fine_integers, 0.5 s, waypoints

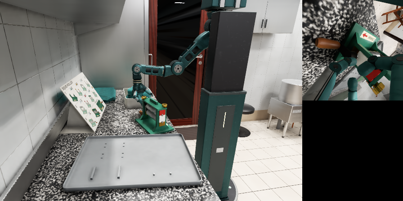R 23 459 931, -64 -21 -74, -71 -24 67, 11, tips 0 2 152, 17 10 113, -17 10 112. Base. Camera -1096 597 1358, 93 -15 -33, -16 -99 1
2267,45881,93107,20208,-14592,-5627,1081,0,192,15157,1677,968,11281,-1717,991,11242,0,0,0

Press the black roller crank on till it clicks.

3209,46181,95311,20205,-14594,-5621,965,0,5,15302,1694,963,11273,-1733,1027,11307,-2,0,4
